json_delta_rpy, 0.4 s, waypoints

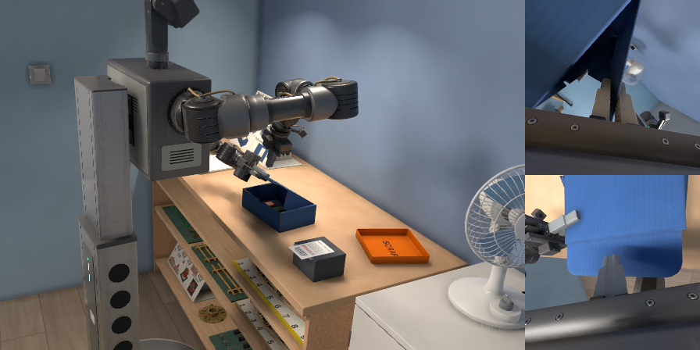R 447 -11 1021, -1 34 -94, 2 -94 -34, 0. L 500 90 926, 24 -96 -14, 53 0 85, 8. Base. Camera -500 -1391 1629, 52 77 -36, 84 -53 6

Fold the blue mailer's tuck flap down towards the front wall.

{"right": {"position": {"x": -16.1, "y": 75.4, "z": -17.8}, "rotation": {"roll": -4.2, "pitch": -0.3, "yaw": 0.0}}, "left": {"position": {"x": 0.3, "y": 0.9, "z": -0.5}, "rotation": {"roll": -0.2, "pitch": 0.1, "yaw": 0.0}}}
